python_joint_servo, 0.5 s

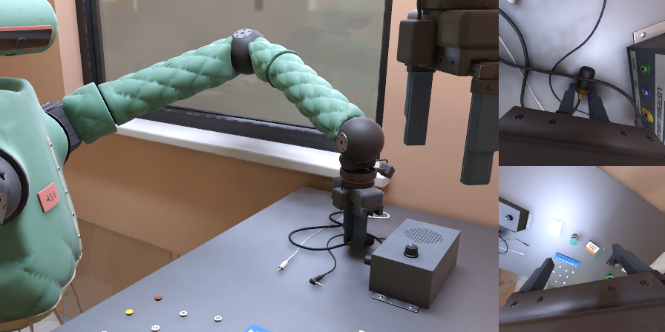R joints -14 127 25 92 125 -95 16, 683 -564 1239, 0 0 -100, 0 -100 0, 110. L joints 112 16 -111 95 110 -74 90, 756 -100 917, 0 0 -100, 29 -96 0, 24. Torso joints 523. Camera 471 -983 1361, 8 95 -30, 100 -8 0
right.servo_j([-0.250, 2.211, 0.437, 1.598, 2.189, -1.654, 0.278])
right.gripper.move(0.110)
left.servo_j([1.950, 0.274, -1.941, 1.660, 1.916, -1.285, 1.564])
left.gripper.move(0.024)
torso.move(0.523)

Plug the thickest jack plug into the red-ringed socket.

left.servo_j([1.971, 0.252, -1.970, 1.642, 1.947, -1.265, 1.885])
left.gripper.move(0.018)
